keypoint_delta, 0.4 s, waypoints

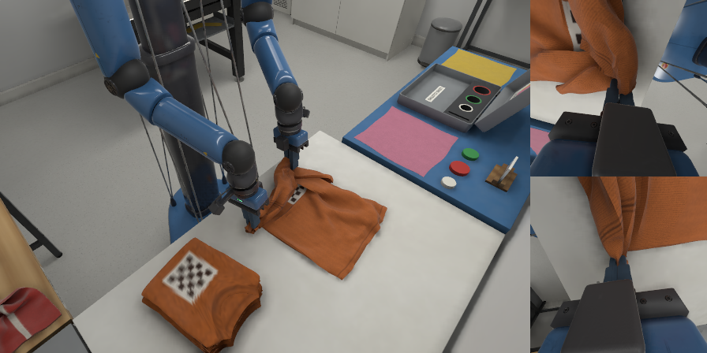R -35 711 472, 12 99 -8, 81 -14 -57, 4. L 81 708 682, 10 99 -14, -70 17 69, 7. Base. Camera 738, 0 75 66, 100 0 0

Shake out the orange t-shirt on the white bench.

R501497498464505527526498484 L501496498473506529522497481 B500500500
